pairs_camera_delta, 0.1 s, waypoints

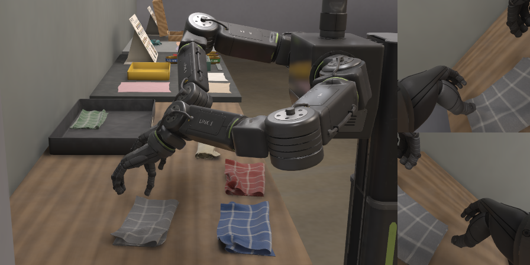R -125 80 1420, -10 95 29, -99 -12 5, 44, tips 13 11 105, 18 68 105, 3 68 105, -11 67 103, -23 70 92. L -143 127 1254, -10 95 28, 99 13 -9, 44, tips 13 -11 105, 17 -67 105, 3 -68 105, -11 -68 102, -23 -70 92. Base. Camera 570, 1 -96 -27

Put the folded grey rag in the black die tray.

R: position x=+0 y=-1 z=+0 rotation rx=+0.0 ry=-0.3 rz=-0.3 grip=-1 thumb thumb_x=+0 thumb_y=+0 thumb_z=+0 index index_x=+0 index_y=-1 index_z=+0 middle middle_x=+0 middle_y=+0 middle_z=+0 ring ring_x=+0 ring_y=+0 ring_z=+0 little little_x=+0 little_y=-1 little_z=+0 | L: position x=+0 y=-1 z=+0 rotation rx=+0.0 ry=-0.4 rz=-0.1 grip=+1 thumb thumb_x=+0 thumb_y=+0 thumb_z=+0 index index_x=+0 index_y=+0 index_z=+0 middle middle_x=+0 middle_y=+0 middle_z=+0 ring ring_x=+0 ring_y=-1 ring_z=+0 little little_x=+0 little_y=+0 little_z=+0 | base forward=-2 left=+21 turn_left=+0.0
